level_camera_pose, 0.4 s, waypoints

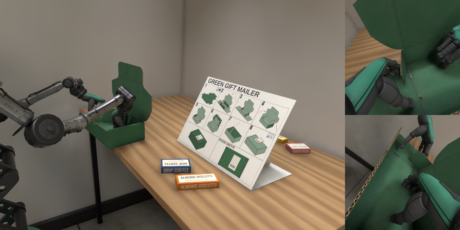R -222 468 1121, 9 99 5, -48 -1 88, 78, tips 15 0 125, 21 93 126, 4 94 125, -13 95 121, -28 96 106. L -341 449 1263, 26 91 -33, -80 1 -60, 75, tips 15 -2 125, 20 -92 126, 4 -93 125, -13 -92 122, -28 -93 108. Base. Camera 1265, 0 32 95, 100 -1 0
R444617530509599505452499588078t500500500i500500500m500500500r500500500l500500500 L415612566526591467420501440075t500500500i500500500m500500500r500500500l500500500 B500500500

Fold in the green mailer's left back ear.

R444620530508600504452501588074t501505500i500500499l500501500 L426613554525591467419501441080t500503500i501498500m500499500r500497500l500498499
